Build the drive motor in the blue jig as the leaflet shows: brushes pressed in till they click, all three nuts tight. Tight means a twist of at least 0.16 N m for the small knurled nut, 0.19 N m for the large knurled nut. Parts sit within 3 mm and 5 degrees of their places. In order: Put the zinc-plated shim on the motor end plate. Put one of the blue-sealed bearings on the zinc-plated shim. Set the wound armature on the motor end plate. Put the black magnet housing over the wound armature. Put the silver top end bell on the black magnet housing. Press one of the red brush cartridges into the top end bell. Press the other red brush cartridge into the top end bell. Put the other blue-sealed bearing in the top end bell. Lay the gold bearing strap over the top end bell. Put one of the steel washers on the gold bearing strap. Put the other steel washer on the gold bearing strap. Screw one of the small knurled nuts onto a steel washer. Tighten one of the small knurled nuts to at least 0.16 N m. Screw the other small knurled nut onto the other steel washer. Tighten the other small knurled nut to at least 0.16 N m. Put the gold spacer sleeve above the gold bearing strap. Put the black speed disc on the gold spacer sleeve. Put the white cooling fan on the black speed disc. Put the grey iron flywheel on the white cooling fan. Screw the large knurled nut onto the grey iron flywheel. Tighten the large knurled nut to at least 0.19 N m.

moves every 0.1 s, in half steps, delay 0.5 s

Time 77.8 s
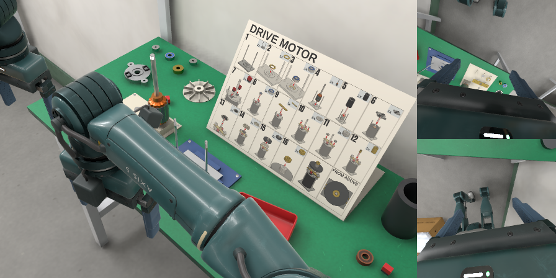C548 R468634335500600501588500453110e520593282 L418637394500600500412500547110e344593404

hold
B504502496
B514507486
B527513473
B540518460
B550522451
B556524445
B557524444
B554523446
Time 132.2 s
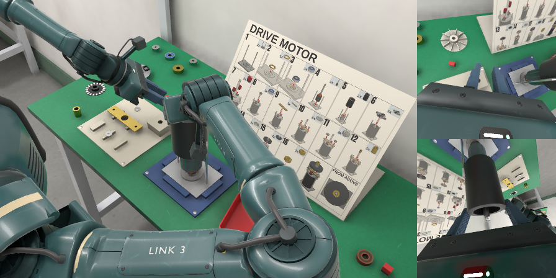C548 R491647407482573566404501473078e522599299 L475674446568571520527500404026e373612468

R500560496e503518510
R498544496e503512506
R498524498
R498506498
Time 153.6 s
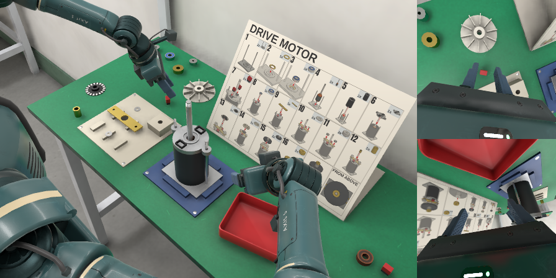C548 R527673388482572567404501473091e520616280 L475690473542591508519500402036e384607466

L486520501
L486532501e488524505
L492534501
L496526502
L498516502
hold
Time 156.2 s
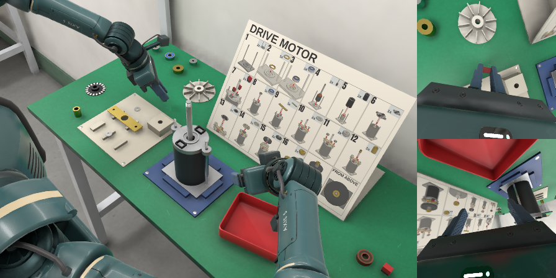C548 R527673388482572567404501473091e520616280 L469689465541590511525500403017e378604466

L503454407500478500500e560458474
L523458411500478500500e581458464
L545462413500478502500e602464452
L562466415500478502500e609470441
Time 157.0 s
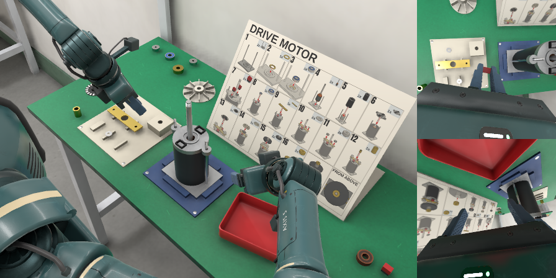C548 R527673388482572567404501473091e520616280 L464666426537590523553500415017e393586457

L546496457
L520508482500496498500
L504510498
hold
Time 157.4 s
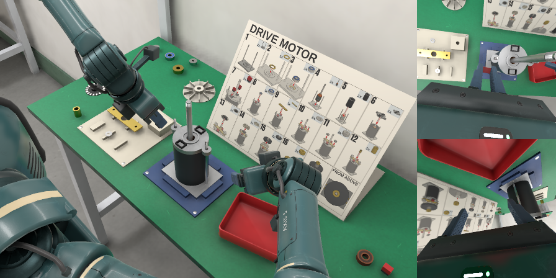C548 R527673388482572567404501473091e520616280 L479660409532590530566501425017e415583441

hold
hold
hold
hold
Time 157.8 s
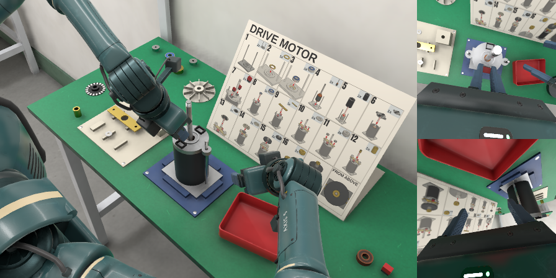C548 R527673388482572567404501473091e520616280 L487660401531590532572500430017e421585435

hold
L500504500
L500508500500500502500
L500510500
L500510500
L500510500
L500512500
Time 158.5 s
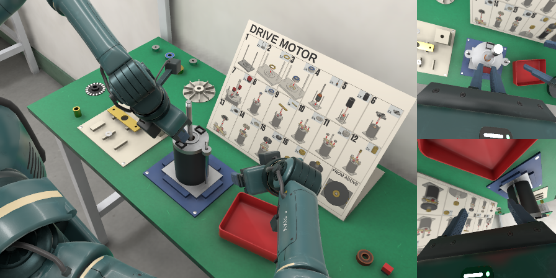C548 R527673388482572567404501473091e520616280 L487660401531590532572500430017e421585435

L500512500
L500512500
L498514500
L498520500
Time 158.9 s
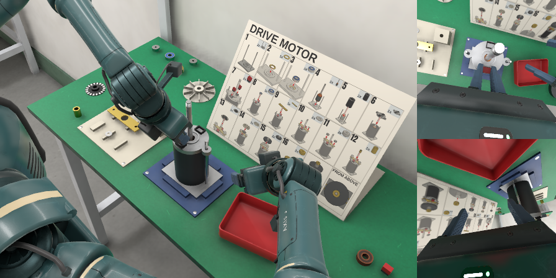C548 R527673388482572567404501473091e520616280 L487662401530590532572501430017e422586435

L498524500
L498528502
L498532502
L498536502
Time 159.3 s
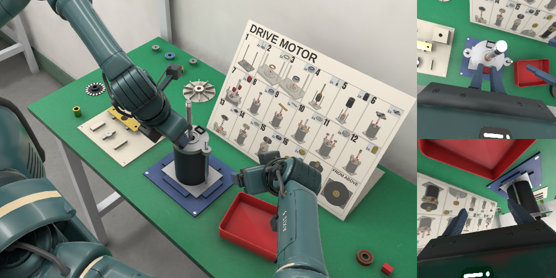C548 R527673388482572567404501473091e520616280 L487663401531589532572501430017e423586435

L502502502498500502500
hold
hold
L500502500
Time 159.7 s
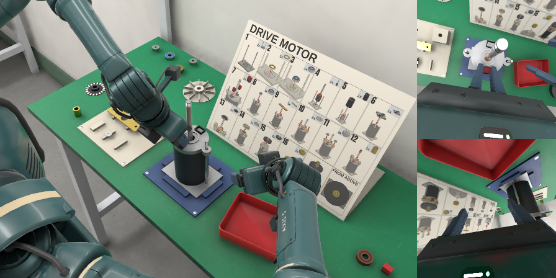C548 R527673388482572567404501473091e520616280 L487664401532589533572500430017e423586435

hold
hold
L498502500498500502510
L498502500498500502509
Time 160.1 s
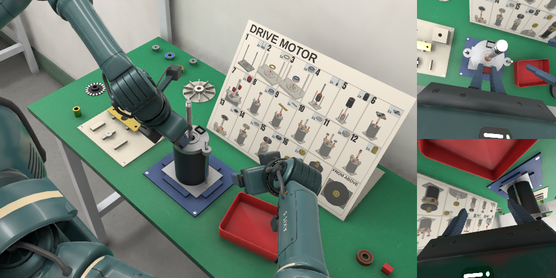C548 R527673388482572567404501473091e520616280 L487664401531589532572500430017e423587435

hold
hold
R508502495498504500500 L500496500
R526506483494512501500 L498488498
R551510467488524499460 L490478501
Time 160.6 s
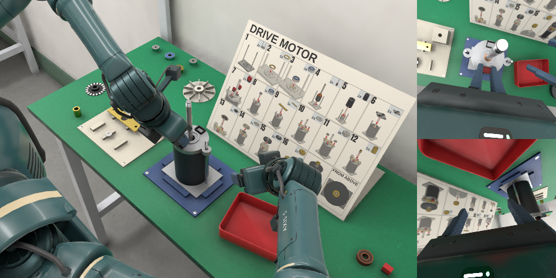C548 R527673388482572567404501473091e520616280 L487664401531590532572500430022e423587435

R575516450482536500460 L477470510502500500500
R590520439476544500460 L463466528504500498500
R598520434476546502460 L449468547504502496500
R598522434476548502460e498486498 L444476564504502496500
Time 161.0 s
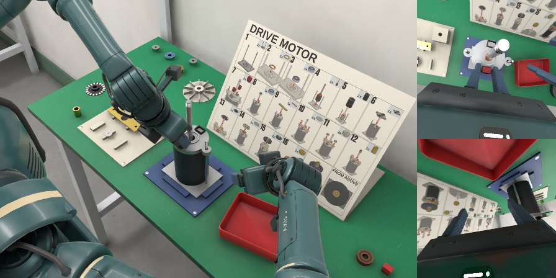C548 R528674388483573567403501475091e520616280 L487663401530590532572500430026e422586435

R596520434476548502467e503486508 L447488576506502495500
R596518434474546505500 L458498581506502495500
R595520430475548509500 L468510586505500493500
R594520432477548510500 L481524590505500493500e440518542
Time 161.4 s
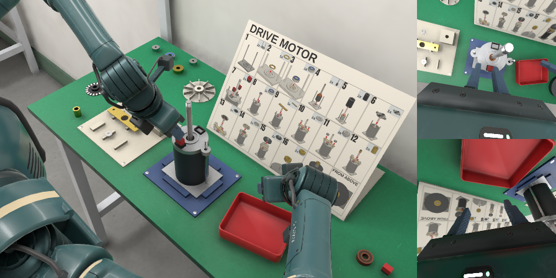C548 R544677377500581558400499502066e518615276 L481657404532589533572501430026e414582440

R592520432479546510500 L495536591504502496500e451526537
R590520435479546510500 L505546590504502496500e465534532
R584522437479544510500 L513556587506500495500
R567522449483536510500 L513560573506500495500
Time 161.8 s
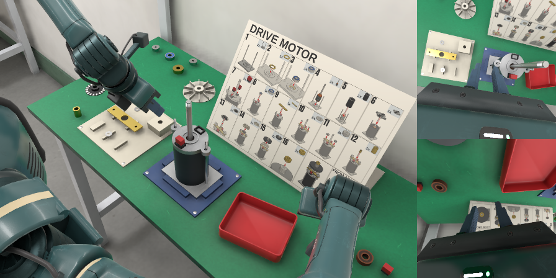C548 R564681363514590541406498535030e519613279 L471655420536586536570500429026e399582451

R539522470490520505500 L508558541
R513518491 L503546514502502496500
R502510500 L500524500
hold
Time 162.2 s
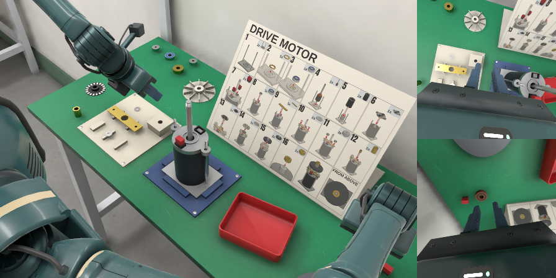C548 R583685349516596522424498565029e522613288 L470663439539584538570500428026e391588458

hold
R500500500
hold
hold
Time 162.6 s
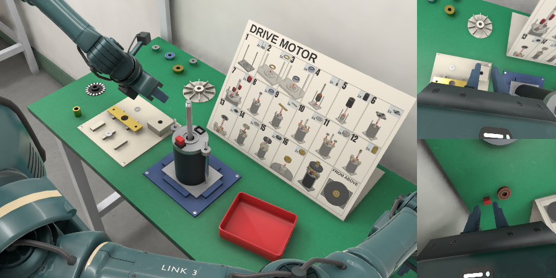C548 R590689343515598514433500574029e524615293 L472674447542582540569500428026e391595461

hold
R500510502
R503520506500498500500
R503530506
R500530504
R500524500
R500514500
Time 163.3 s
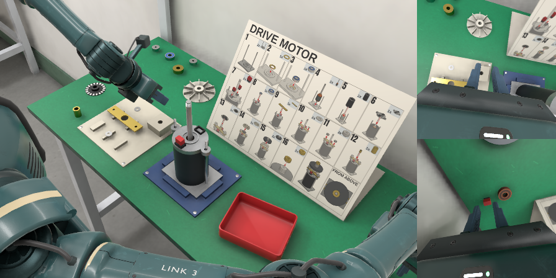C548 R590690343516598514433500574029e524615293 L472674447542582540569500428026e391595461

hold
hold
R498500500500500500472
hold
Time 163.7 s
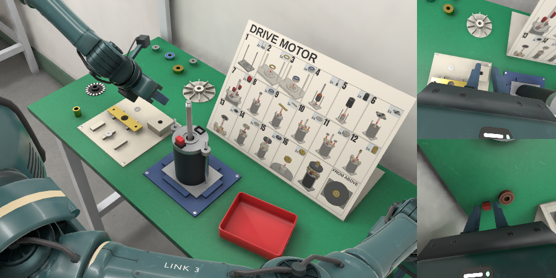C548 R591696344515598514432500573029e524618295 L472674447542582540569500428026e391595461

R500500500
hold
hold
hold
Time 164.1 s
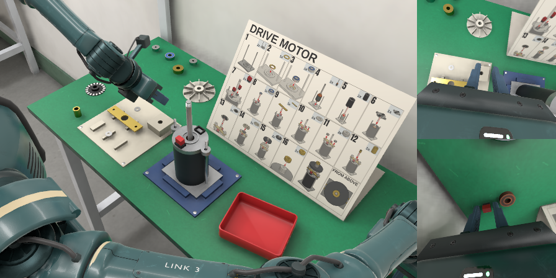C548 R591696344515598514432500573027e524618295 L472674447542582540569500428026e391595461

R500490500
R496478502500496500500
R481468514500482500500
R463466528500464500500
R448470539500450500500
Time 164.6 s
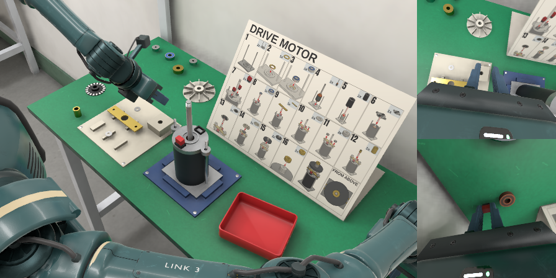C548 R591696344515598514432500573017e524618295 L472674447542582540569500428026e391595461

R440472546500442502500
R435474549500438502500e497486494
R433476549500436502500e498486498
R433476549502436500500e500488502
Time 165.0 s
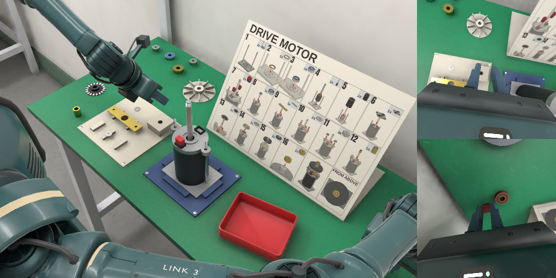C548 R587691347514598516423500564017e524616293 L472674447542582540569500428026e391595461

R433476549502436500500e501488506
R431474549500434502500
R431474549500434502500
R432476547500436500500
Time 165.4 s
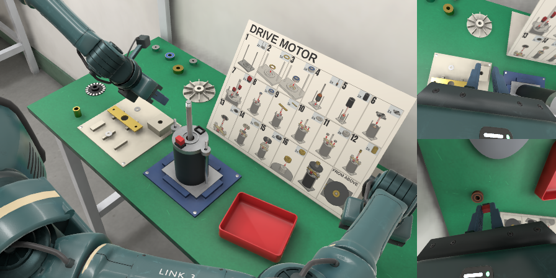C548 R574685357505598520403500525017e523613291 L472674447542582540569500428026e391595461

R432476547500436500500
R432476547500436502500
R433476549500436502500
R432476547500436500500
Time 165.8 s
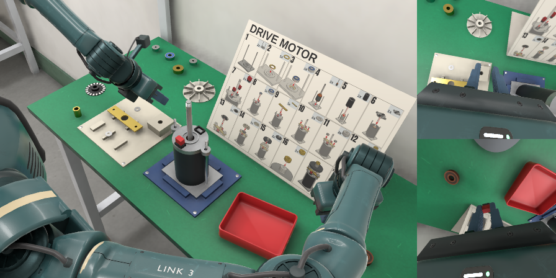C548 R559680367496598521403500478017e523611293 L472674447542582540569500428026e391595461

R434476545500436500500e503486546
R434476545502436502500e501484548
R434476547502434502500
R434474545500434502500
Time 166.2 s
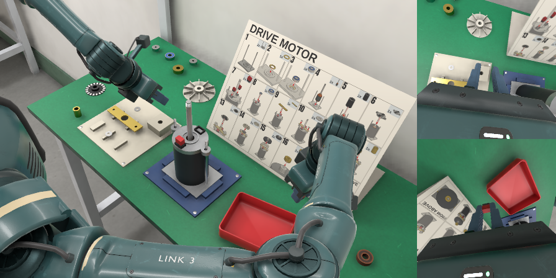C548 R545675377487598516423501436017e524609300 L472674447542582540569500428026e391595461

R434474545500436500500
R434476547500436500500
R434476547500436500500
R436476547500436502500
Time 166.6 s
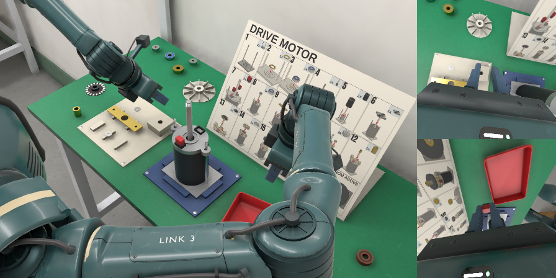C548 R531670387481598509461501408017e524607309 L472674447542582540569500428026e391595461

R436476545502436502500e481484568
R438476544500436500500
R438476544500436500500
R442480542500442500500
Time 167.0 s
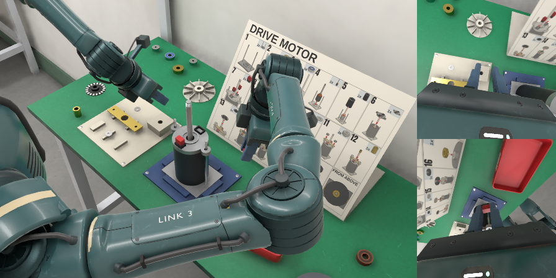C548 R517665396479598499507501400017e523605322 L472674447542582540569500428026e391595461

R450488537502448502500
R468500523502466500500
R487512509500486500500
R498512502
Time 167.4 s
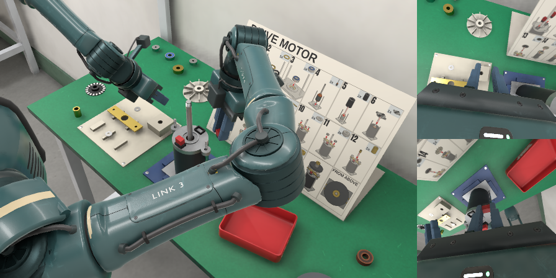C548 R504659406481598490551501414017e518602337 L472674447542582540569500428026e391595461

R500506500500500500500
R500500500
hold
hold
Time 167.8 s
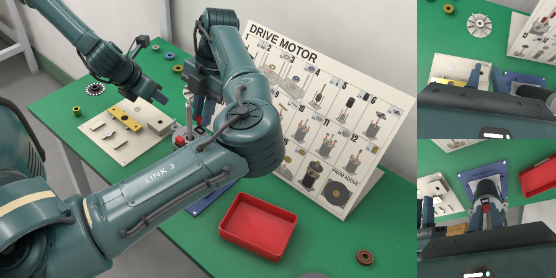C548 R497659411485598486571501430017e514603345 L472674447542582540569500428026e391595461

hold
hold
R500502500
R498506500
R498510500500502498500
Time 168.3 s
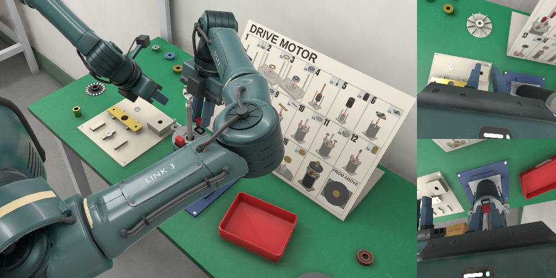C548 R497660411484598486572501430017e514603345 L472674447542582540569500428026e391595461

R498512500
R498510500
R500510500
R500510500
R500512500
R500512500
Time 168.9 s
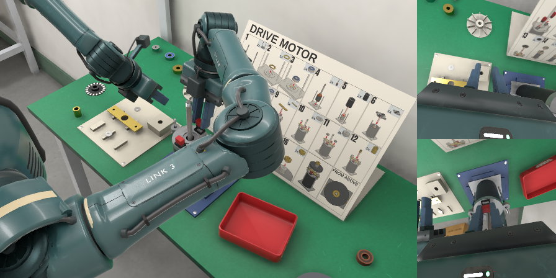C548 R497661411485598486571500429017e515603345 L472674447542582540569500428026e391595461

R500518500
R500522500
R500526500
R500530500
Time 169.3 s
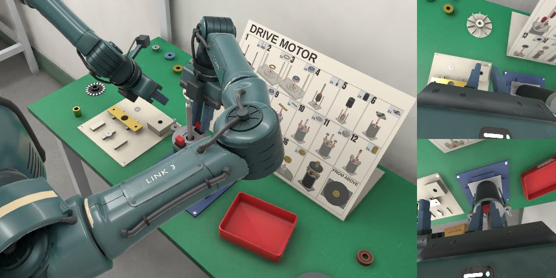C548 R496663411485598486571500429017e515604345 L472674447542582540569500428026e391595461

R500534500
R502502502
hold
hold
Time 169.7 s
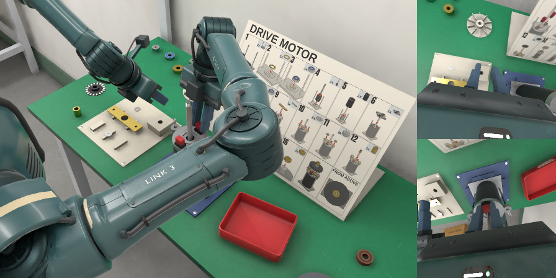C548 R496663411485598486571500429017e515604345 L471674447542582540569500428026e391595461

R500502500
hold
hold
R500502498
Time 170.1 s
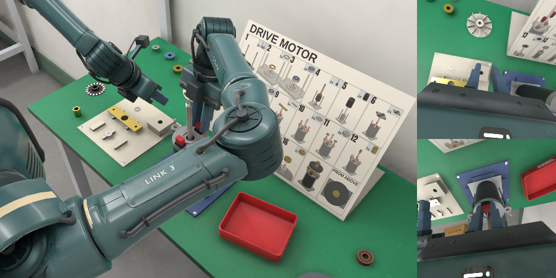C548 R496663411485598485571500430017e515605345 L472675447542582540569500428026e391595461

hold
hold
hold
R500502500506500495500
R500502500516500484500
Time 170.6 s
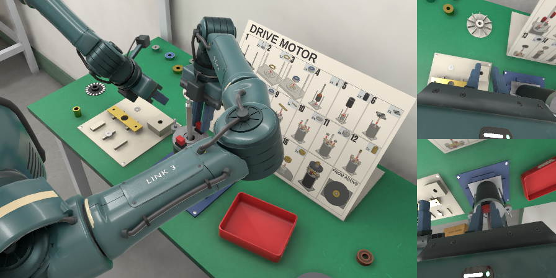C548 R496663411485598486571500429017e515605345 L472674447542582540569500428026e391595461

R500504500522500478500
R502506500520498482500
R502510502513500489500
R502516502
R502520502502500498500
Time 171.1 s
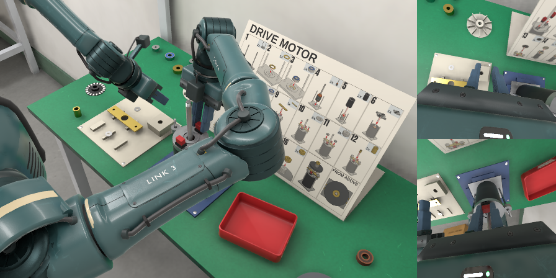C548 R496663411488599489571501429017e516603343 L472674447542582540569500428026e391595461

R502526502
R502530502
R502534502
R502540502
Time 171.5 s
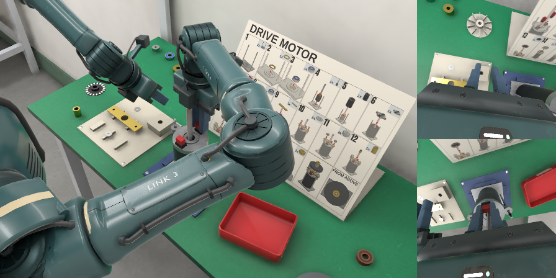C548 R496663411500600501571501430017e517601339 L471674447542582540569500428026e391595461

R502502502
R502502502
hold
hold
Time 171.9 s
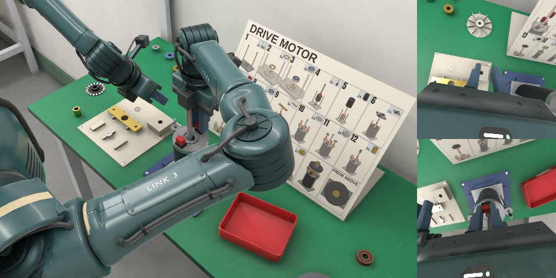C548 R496663411500600502571501430017e517602339 L471674447542582540569500428026e391595461

hold
hold
hold
hold
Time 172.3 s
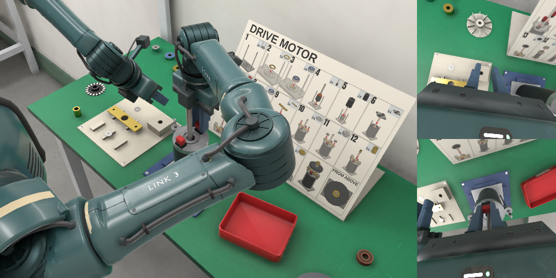C548 R496663411500600501571501430017e517602339 L472674447542582540569500428026e391595461

hold
R504506502
R504508504
R506510503502502498500
R507514505
R507518505
R507522505
R506526503
R506530503
R507534505
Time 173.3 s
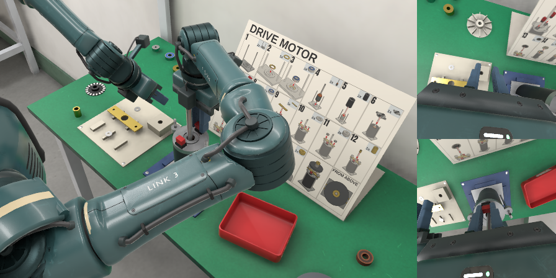C548 R496663411500600502571501430017e517602339 L471674447542582540569500428026e391595461

R507538505
R506540503
R506544503
R506546503
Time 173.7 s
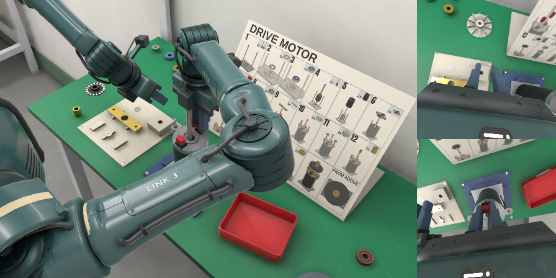C548 R496663411500600502571501430017e517602339 L471674447542582540569500428026e391595461

R504504504
hold
hold
L500498500
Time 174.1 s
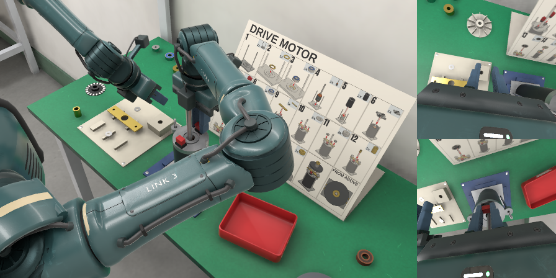C548 R496663411500600502571501430017e517602339 L471674447542581540569500428026e391595461

hold
hold
hold
hold
hold
